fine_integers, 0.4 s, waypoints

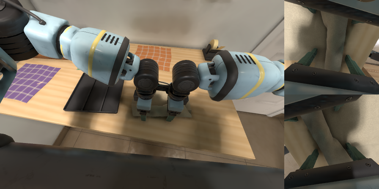R 426 -100 15, 0 -1 -100, 100 -9 1, 89. L 420 9 16, -1 -1 -100, -100 10 1, 91. Base. Head 5 55. Camera 207 6 431, 57 5 -82, 9 -100 0
42633,-9961,1513,23122,21104,-57,8877,42004,909,1581,21019,-23152,55,9100,0,0,0,873,9605

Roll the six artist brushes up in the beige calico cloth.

42065,-9933,1505,23116,21107,-68,8157,41844,889,1548,21022,-23155,60,8380,0,2,0,868,9600
